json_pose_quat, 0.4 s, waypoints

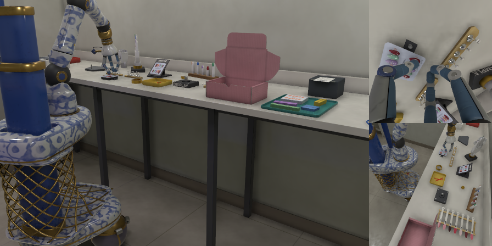R 535 -44 842, 18 -8 -98, 90 -39 20, 19, tips 0 -35 146, 7 4 147, -7 4 147. Base. Camera -1297 -922 1153, 92 24 -30, 24 -97 -1
{"arm": {"position": [0.535, -0.044, 0.842], "rotation": [0.086, 0.833, 0.544, 0.054], "gripper": 0.019, "thumb": [0.000, -0.035, 0.146], "index": [0.007, 0.004, 0.147], "middle": [-0.007, 0.004, 0.147]}, "base": [0.000, 0.000, 0.000]}

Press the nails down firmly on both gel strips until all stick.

{"arm": {"position": [0.535, -0.044, 0.839], "rotation": [0.086, 0.833, 0.544, 0.055], "gripper": 0.018, "thumb": [0.000, -0.036, 0.148]}}
